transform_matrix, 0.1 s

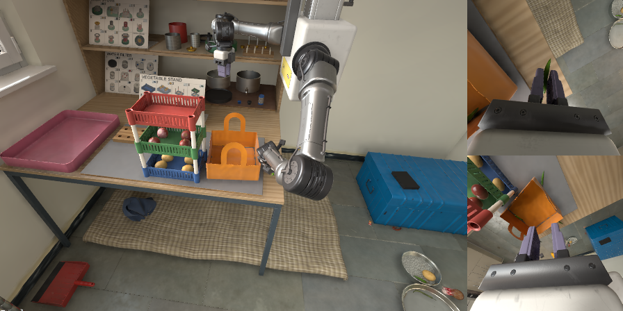R 356 -81 425, 0 0 -100, -49 -87 0, 24. L 101 215 94, -35 -35 -87, -71 70 0, 10. Base. Camera 307 997 813, -1 -77 -63, -100 -2 4
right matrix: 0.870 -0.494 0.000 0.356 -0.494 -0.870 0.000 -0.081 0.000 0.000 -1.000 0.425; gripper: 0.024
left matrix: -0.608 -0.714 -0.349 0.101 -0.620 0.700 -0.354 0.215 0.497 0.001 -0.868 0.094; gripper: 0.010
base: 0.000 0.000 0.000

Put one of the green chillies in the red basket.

right matrix: 0.870 -0.494 0.000 0.357 -0.494 -0.870 -0.001 -0.081 0.000 0.001 -1.000 0.425
left matrix: -0.574 -0.749 -0.330 0.131 -0.651 0.662 -0.372 0.217 0.497 0.001 -0.868 0.140; gripper: 0.008
